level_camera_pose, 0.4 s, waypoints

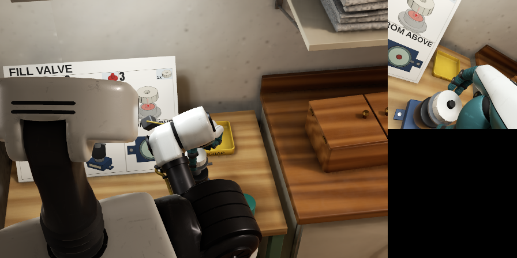R 8 1028 933, -1 100 0, 21 1 98, 58, tips 15 10 124, 24 83 125, 6 83 125, -10 40 66, -21 39 59. Base. Camera 1187, 0 71 70, 100 0 0
R502757483499600500521501598058t500500500i500500500m500500500r500500500l500500500 B500500500

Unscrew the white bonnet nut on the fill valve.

R502757483500600500591500542058t500501500
